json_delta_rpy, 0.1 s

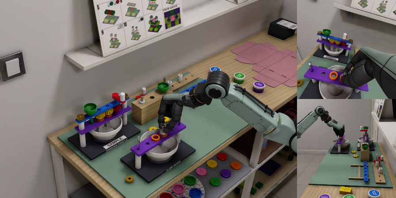R 573 167 141, 17 32 -93, 89 -46 0, 1, tips 20 42 149, 22 69 150, 8 54 76, -13 52 67. Base. Camera 115 1134 1000, 39 -72 -57, -87 -49 3

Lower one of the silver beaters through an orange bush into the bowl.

{"arm": {"grip": 0.05, "thumb": {"thumb_x": -0.4, "thumb_y": -5.2, "thumb_z": 0.1}, "index": {"index_x": -1.0, "index_y": 4.2, "index_z": 0.0}, "middle": {"middle_x": 0.0, "middle_y": 0.9, "middle_z": 0.5}, "ring": {"ring_x": 0.0, "ring_y": -0.1, "ring_z": 1.0}}}
